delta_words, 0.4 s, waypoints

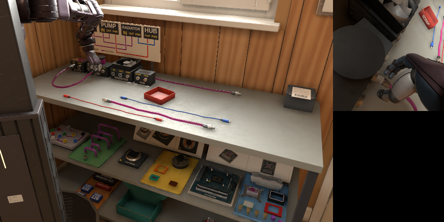R -392 553 1465, -32 94 11, 82 33 -47, 32, tips 13 17 104, 20 61 105, 5 61 105, -8 34 55, -18 32 49. Base. Camera 592, 1 48 88, 100 -2 0

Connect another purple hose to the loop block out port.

R right 5 up 14 near 2 close 1t500501500i500499500m500500500l500500500 B500500500
